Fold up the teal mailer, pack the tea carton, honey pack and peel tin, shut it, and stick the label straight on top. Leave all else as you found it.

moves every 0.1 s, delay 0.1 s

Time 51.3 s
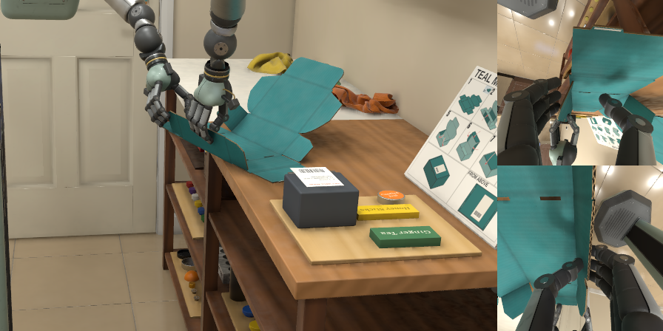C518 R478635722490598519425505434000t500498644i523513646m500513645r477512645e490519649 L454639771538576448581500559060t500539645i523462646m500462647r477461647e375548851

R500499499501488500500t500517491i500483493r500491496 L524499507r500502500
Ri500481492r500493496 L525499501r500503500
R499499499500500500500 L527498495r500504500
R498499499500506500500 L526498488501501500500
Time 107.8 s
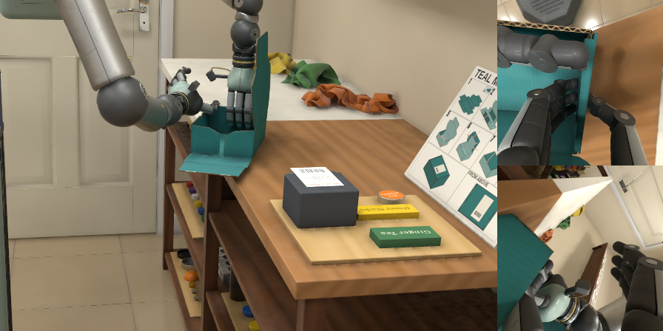C518 R468622770527502596419446524093t500447646i523558647m500558647r477558647e440594630 L496640768499600497514503599007t500513644i523489646m500489646r477489647e448535814

Rt500471492
Rt500470492 Li500501499
Rt500469491 Lt500497499m500501499
Rt500468491 Lt500499500i500501500m500501500r500501500
Rt500468490 Lt500501500i500499500m500499500r500499500
Rt500467490
Rt500466489 Lt500501500i500498500m500498500r500498500
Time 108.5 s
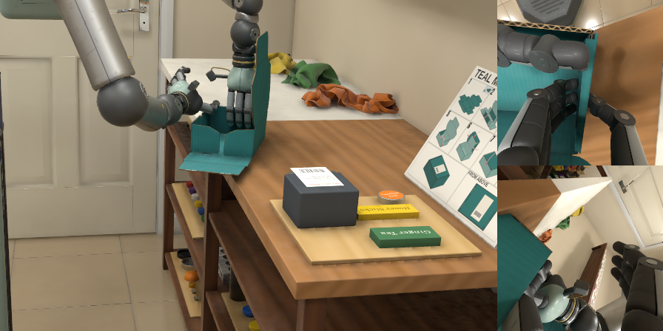C518 R468621771527502596419446523095t500445645i523558647m500558647r477558647e440594630 L496640768499600497515503599008t500514644i523489646m500489646r477489647e448535814

Rt500466489 Lt500501500r500498500
Rt500466489 Lt500503499i500496500m500496500r500496500
Rt500465488 Lt500504499
Li500497500m500497500r500497500
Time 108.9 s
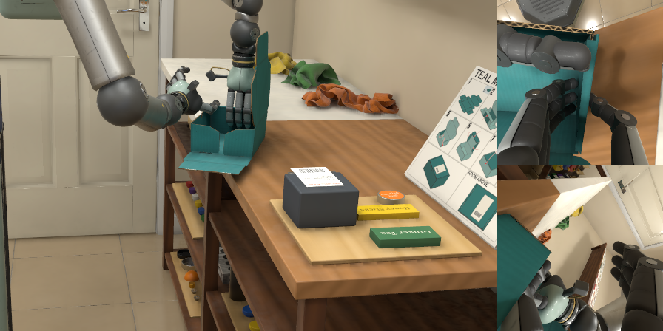C518 R468621771526501596419446523096t500444645i523558647m500558647r477558647e441594630 L496640768499600497515503599012t500516644i523487646m500487646r477486647e448535814

Rt500465488 Lt500502500i500497500m500497500r500497500
Rt500465488 Lt500501501
Rt500465487
R500518498 Lm500499500
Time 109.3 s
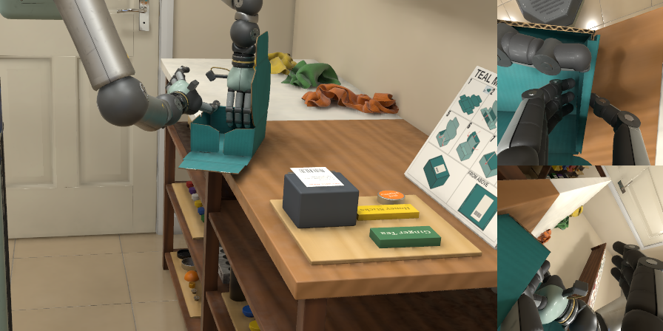C518 R468621771526501597419446523098t500442645i523558647m500558647r477558647e441594630 L496640768499600497515503599019t500519644i523483646m500483646r477483647e448535814

R500501498
R499483494t500476495i500499500m500499500r500498500e508492487
R501481474t500498501i500496500m500495500r500495500
R499483453t500520506i500492500m500492500r500491500
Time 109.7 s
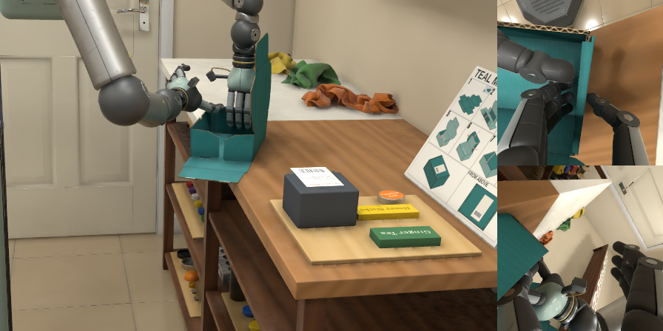C518 R468619770526505596421444525121t500419639i523558647m500558647r477558647e442593628 L497640769499600497514503599020t500519644i523483646m500482646r477482647e448536814

R495489441t500524506i500490500m500490500r500489500
R495488440t500519503i500489500m500489500r500489500 Lt500502500i500497500m500498500r500498500
R497489442501500502500t500513501i500489500m500489500r500489500 L498501498503500499500t500506500i500494500m500494500r500494500
R500492444501499506500t500510500i500490500m500495500r500495500 L499503497505500499500t500509500i500491500m500491500r500491500e509498488
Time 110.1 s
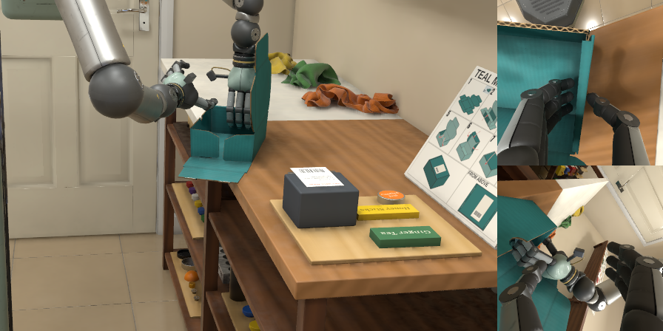C518 R466612747526505596423442524091t500439645i523548647m500547647r477547647e439582606 L496639768499600497515503599020t500520644i523482646m500482646r477482647e448535815

R503498445501499512500t500509500i500495500m500495500r500495500 L500503496506500499500t500511500i500490500m500490500r500490500
R506505445501499517500t500511500i500497500m500496500r500497500 L500502497507500499500
R510513446501499519500t500512500e496465473 L498503497507500499500
R512518448501500520500t500502500i500498500m500499500e497470480 L498502496507500499500m500498500
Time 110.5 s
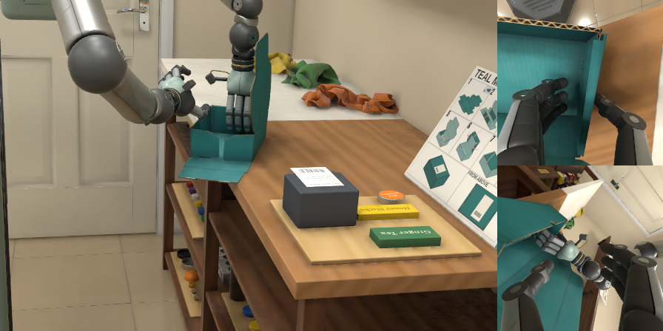C518 R467612719524509597436426522070t500452645i523539647m500540647r477539647e434562585 L497641767501600507515493599041t500530645i523471646m500471647r477471647e452534808

R513520449501500520500t500509499i500493499m500494499r500493499 L498502496507500499500
R513520449501500520500t500501500i500499500m500499500r500499500 L498502497506500500500
R513521449500500520500t500504500i500501500 L498503499504500500500
R513520450500500520500t500502500 L499504500
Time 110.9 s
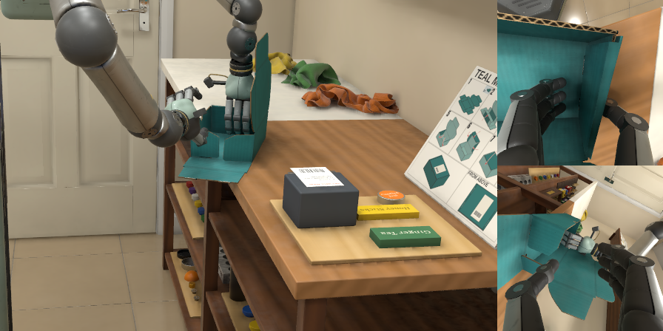C518 R471620698521513597459411520061t500458645i523535646m500536646r477535646e432554580 L496642766502599516515484598044t500532645i523470646m500470647r477470647e454535803

R513520450500501520500 L499505501
R513521450499501520500t500502500 L498504501
R512524453499501518500
R511531457499501516500
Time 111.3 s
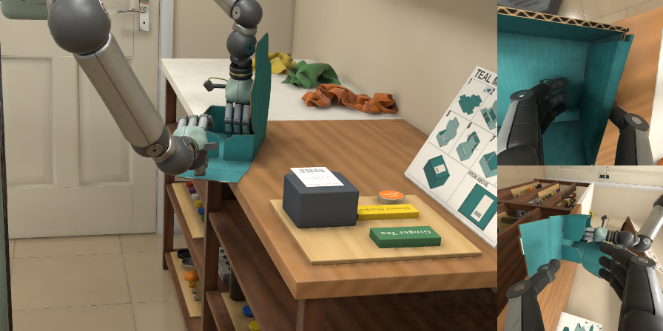C518 R477629675516518597488403520060t500459645i523538647m500537647r477537647e430548577 L496644766502598517515483597044t500532645i523470646m500471646r477471647e454536802

R508541473499501509500 Lr500499500
R504551488
R501556499
R499553503
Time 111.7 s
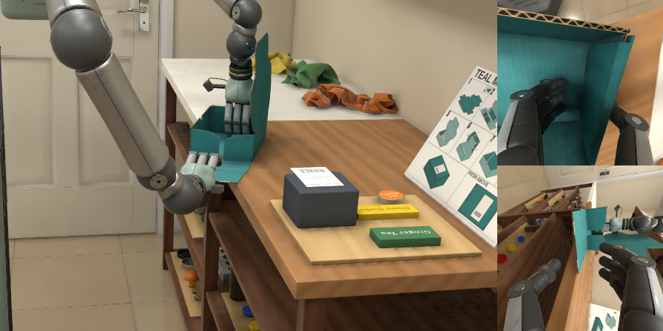C518 R480647662515520597503402520060t500460645i523538647m500537647r477537647e431559581 L496644765502598517514483597044t500532645i523471646m500471646r477471646e454536802

R499532503 Li500499501m500498501
R499510501 Lr500498501
hold
L499501500r500499500
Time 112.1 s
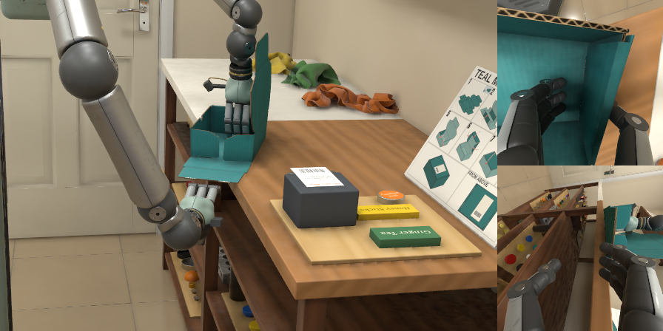C518 R480662662515520597503402520060t500460645i523538647m500537647r477537647e431571590 L496644766502599517514483597044t500532645i523470647m500471647r477470646e454536802

hold
Lm500498500
R500499502
hold
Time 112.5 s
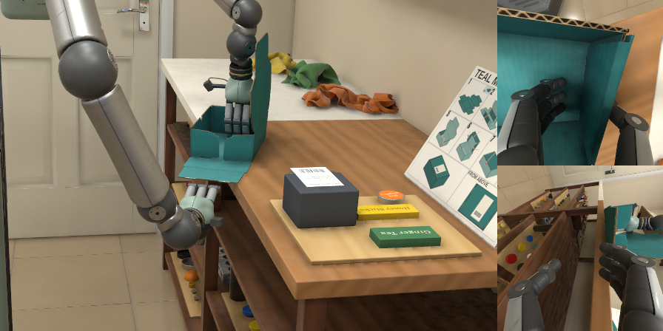C518 R480662662515521597503402521060t500460645i523538647m500537647r477537647e431571590 L496644765502599517515483597044t500532645i523471647m500471647r477470646e454536802

hold
Li500498500
hold
Lm500498500
R499500503
R499501509500500501500 Lr500500501
R499500514 Lm500498501
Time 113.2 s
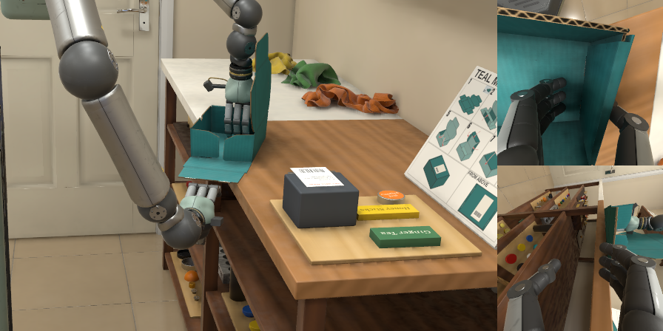C518 R480662663515521597503402521060t500460645i523538647m500537647r477537647e431571590 L496644765502599517515483597044t500532645i523471646m500470646r477470646e454536802

R500498518 Li500498501
R501498521 Li500498501m500498501
R502498521
R501489516e506495499 Lr500499500
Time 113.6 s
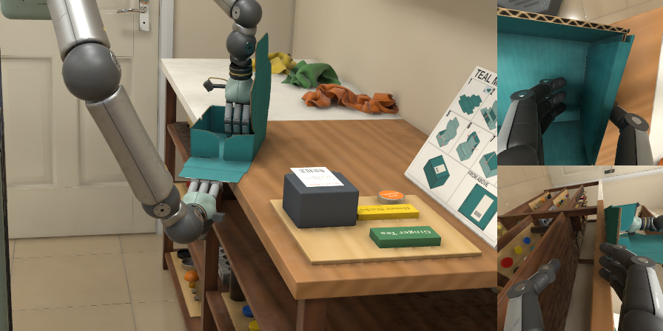C518 R481662670515521597504402520060t500460645i523538647m500537647r477537647e433572592 L496644765502599517515483597044t500532645i523470647m500470647r477470647e454536802

R500474510e505483489
R500466505500501500500r500501500e503476483
R500466505 Li500498500
R500468510
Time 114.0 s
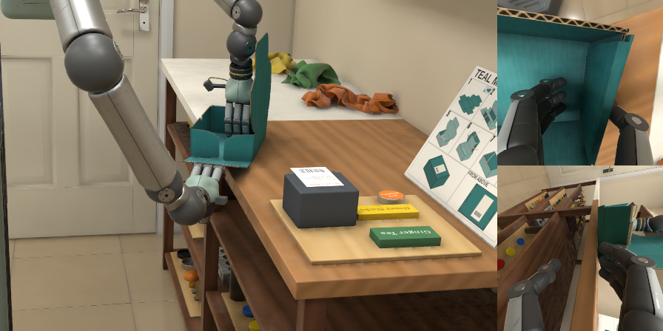C518 R482653675515521597504402521060t500460645i523538647m500537647r477537647e434566587 L496644765502599517515483597045t500532645i523470647m500470647r477470647e454536802

R501468516
R501468521
R502469524 Lr500498500
R502473526
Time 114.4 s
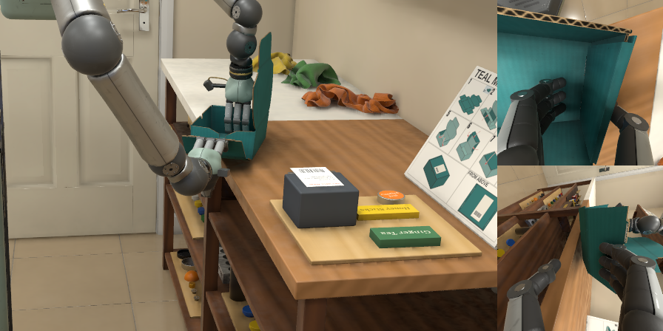C518 R483640681516521597504402520060t500460645i523537647m500537647r477538647e435558583 L496643765502599517515483597044t500532645i523470646m500470646r477471647e454536802

R502477527m500501500
R502480529
R502484530i500502500 Lr500497501
R503487529498500500500m500502500 Lm500496501r500497501
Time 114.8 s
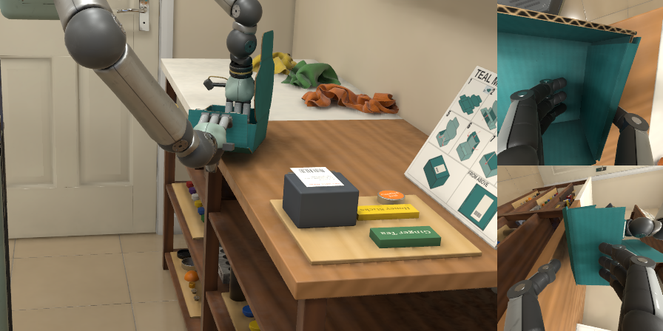C518 R484630692515521597504402520059t500460645i523537646m500537647r477538646e436556582 L496643765502599516515483598043t500532645i523471646m500471646r477471646e454536802

R502488529496500500500
R501492526493500501500 Li500498501
R501496524489500501500i500499500r500498500 Lt500498500
R501500522486500502500m500499500r500495500 Li500501500m500501500r500501500
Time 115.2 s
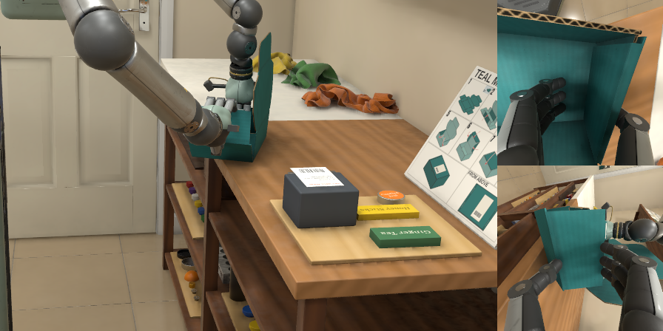C518 R486624703515527595505404526058t500463644i523539646m500539647r477542647e440556584 L496644766502598517514483597047t500534645i523470646m500470647r477470647e454536802

R500503519483500503500t500494501m500497500 Lt500493499i500502500m500504500r500503500
R500506515480500503500i500495500m500495500r500491500 Lt500490498i500504499m500505499r500505499
R499508512478500503500t500491502i500494500m500494500r500489499e523498516 Lr500504499
R499509508482500503500t500489502i500493499m500493499r500487498 Lt500492498
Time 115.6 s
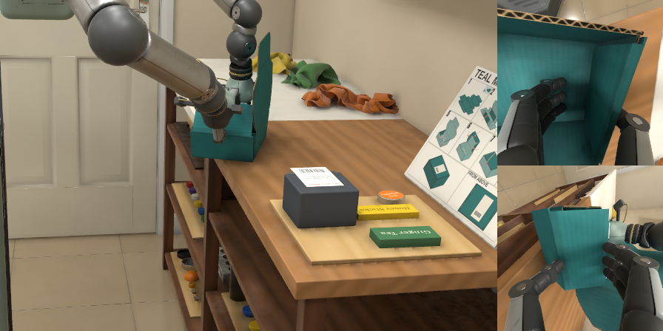C518 R488623710514549586508413548058t500466643i523543647m500543647r477545647e446555587 L496644766502598517515483597044t500534645i523471646m500472646r477472647e454536802

R499510504491500502500t500499502i500498500m500498500r500498500 Lt500499501i500497501m500496501r500496501
Rt500504501i500497500m500497500 Lt500499501m500496501r500496501
Ri500498500m500498500r500499500
Lt500497500i500497500m500497500r500497500
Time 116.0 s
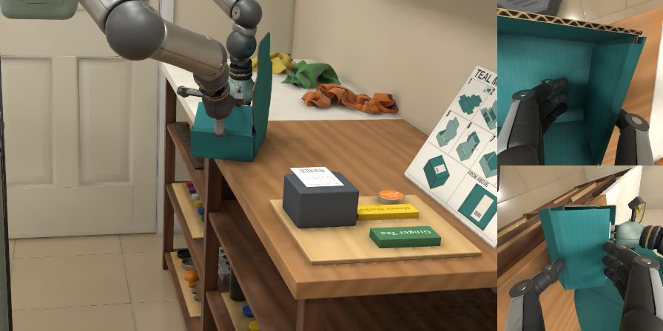C518 R488623712512563577510422562058t500468644i523544647m500544647r477547647e451553590 L496644766502598517515482597044t500534645i523473646m500473646r477473646e454536802

Rt500501500i500494499m500494499r500495499 Li500496500m500497500r500497500
Ri500493500 Lt500495499r500497500
Lr500497500
R499507501t500500501 Lt500494499i500497501m500497501r500497501
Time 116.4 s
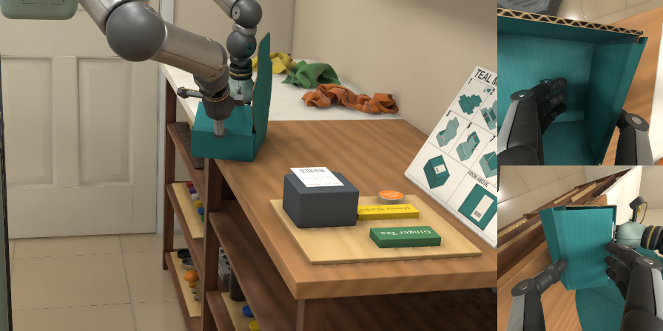C518 R488624712512563577510422562058t500471643i523547647m500547647r477549647e451554590 L496644766502598517515482597046t500534645i523471646m500471646r477471646e454536802

R502512507496500501500t500498501r500493500
R505517514491500501500t500488502i500491500m500491500r500488500 Lt500494499
R505520513487501502500t500485503i500488500m500488500r500485500
R504522507485501502500t500496503i500497500m500496500r500496500 Lt500493499
